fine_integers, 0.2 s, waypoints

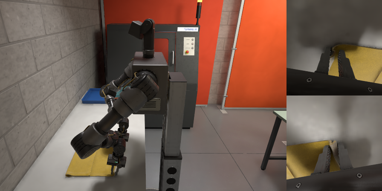R 255 -114 16, 21 0 -98, -98 0 -21, 18. L 252 143 16, 20 0 -98, 98 0 20, 18. Base. Camera 72 1072 934, 0 -92 -39, -100 -1 1
25462,-11355,1573,-21103,21116,-2231,1788,25192,14346,1557,21121,21187,2130,1774,0,0,0

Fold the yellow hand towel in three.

25641,-11335,1383,-21088,21123,-2274,1488,25415,14352,1411,21091,21159,2195,1725,-3,0,-1
